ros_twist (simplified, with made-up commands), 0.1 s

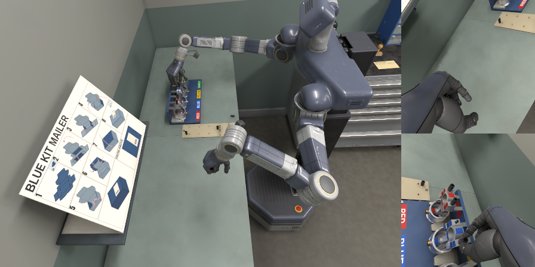R 646 -253 158, 0 0 -100, 64 77 0, 2, tips 14 34 125, 16 57 127, 7 45 72, -10 41 65, -21 40 57. L 419 372 241, -24 11 -96, -88 40 26, 12, tips 15 -27 124, 15 -65 125, 7 -43 74, -10 -40 66, -22 -39 60. Base. Camera 410 880 1074, 8 -64 -77, -100 -2 -9

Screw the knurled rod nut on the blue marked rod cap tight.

right_twist: {linear: {x: 0.000, y: 0.000, z: 0.000}, angular: {x: 0.00, y: 0.00, z: 0.00}}
right_gripper: {position: 0.009}
right_thumb: {thumb_x: -0.010, thumb_y: -0.014, thumb_z: 0.000}
right_index: {index_x: 0.003, index_y: 0.016, index_z: 0.000}
right_middle: {middle_x: 0.000, middle_y: 0.000, middle_z: 0.000}
right_ring: {ring_x: 0.000, ring_y: 0.000, ring_z: 0.000}
right_little: {little_x: 0.000, little_y: 0.000, little_z: 0.000}
left_twist: {linear: {x: 0.000, y: 0.000, z: 0.000}, angular: {x: 0.00, y: 0.00, z: 0.00}}
left_gripper: {position: 0.012}
left_thumb: {thumb_x: 0.000, thumb_y: 0.000, thumb_z: 0.000}
left_index: {index_x: 0.000, index_y: 0.000, index_z: 0.000}
left_middle: {middle_x: 0.000, middle_y: 0.000, middle_z: 0.000}
left_ring: {ring_x: 0.000, ring_y: 0.000, ring_z: 0.000}
left_little: {little_x: 0.000, little_y: 0.000, little_z: 0.000}
cmd_vel: {linear: {x: 0.000, y: 0.000}, angular: {z: 0.00}}
